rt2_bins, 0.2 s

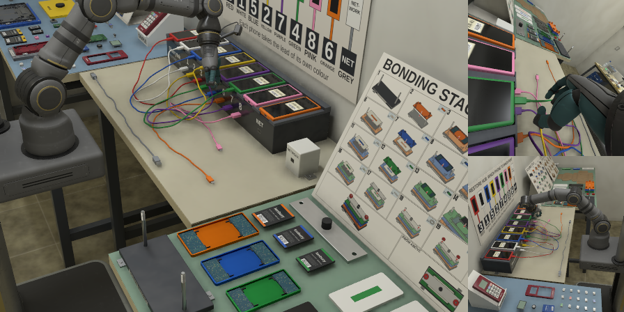R 510 -93 103, 14 -10 -98, -64 -77 -1, 10, tips 14 23 90, 14 56 91, 6 36 62. Base. Camera -144 -1395 802, 41 74 -54, 88 -47 2

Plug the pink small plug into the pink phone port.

0 117 106 115 128 126 80 222 128 128 128 128 128 128 128 128 128 128 128 128
